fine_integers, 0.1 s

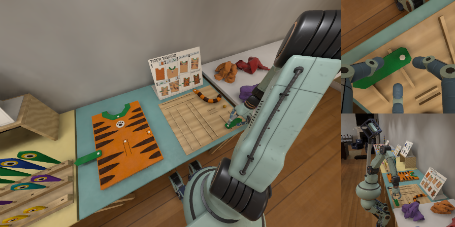R 178 -353 63, 1 17 -99, 88 47 9, 52, tips 0 -34 147, 30 17 147, -30 17 146. Base. Head -28 55. Camera 39 175 692, 50 -27 -82, -47 -88 0
17817,-35346,6294,-15588,-26261,-2345,5220,0,-3385,14653,2950,1741,14656,-2986,1665,14611,0,0,0,-4918,9670

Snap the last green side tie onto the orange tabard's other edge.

17719,-35751,6166,-15631,-26266,-2226,5285,0,-3408,14659,2975,1765,14663,-3103,1723,14636,2,5,0,-4915,9670
